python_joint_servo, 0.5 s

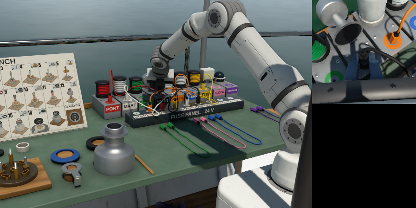R joints -7 48 77 -51 30 -103, 828 4 949, 56 -33 -76, -51 -86 0, 16. Torso joints 497. Camera -517 771 1429, 82 -46 -34, -48 -88 3
arm.servo_j([-0.118, 0.845, 1.351, -0.897, 0.522, -1.791])
arm.gripper.move(0.016)
torso.move(0.497)

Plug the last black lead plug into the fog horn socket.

arm.servo_j([-0.115, 0.887, 1.342, -0.918, 0.501, -1.771])
arm.gripper.move(0.000)
